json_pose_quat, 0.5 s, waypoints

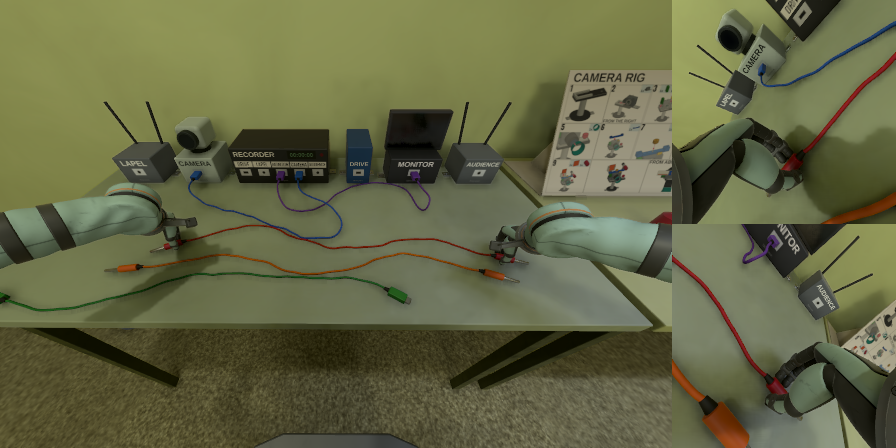R 527 -398 15, -5 -13 -99, 95 -31 -1, 20, tips 13 23 105, 17 56 105, 3 56 105. L 571 411 16, -7 13 -99, -89 -46 0, 20, tips 13 -23 104, 17 -54 106, 4 -56 106. Base. Head 0 32. Camera 193 0 447, 72 0 -70, 0 -100 0
{"right": {"position": [0.527, -0.398, 0.015], "rotation": [0.040, 0.807, 0.586, -0.060], "gripper": 0.020, "thumb": [0.013, 0.023, 0.105], "index": [0.017, 0.056, 0.105], "middle": [0.003, 0.056, 0.105]}, "left": {"position": [0.571, 0.411, 0.016], "rotation": [0.037, -0.851, 0.520, 0.061], "gripper": 0.020, "thumb": [0.013, -0.023, 0.104], "index": [0.017, -0.054, 0.106], "middle": [0.004, -0.056, 0.106]}, "base": [0.000, 0.000, 0.000], "head": [0.002, 0.560]}

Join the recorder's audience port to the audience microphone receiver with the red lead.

{"right": {"gripper": 0.000, "thumb": [0.013, 0.029, 0.103], "index": [0.017, 0.049, 0.105], "middle": [0.003, 0.051, 0.105]}, "left": {"position": [0.571, 0.410, 0.014], "gripper": 0.000, "thumb": [0.013, -0.026, 0.105], "index": [0.017, -0.048, 0.106], "middle": [0.004, -0.047, 0.106]}}
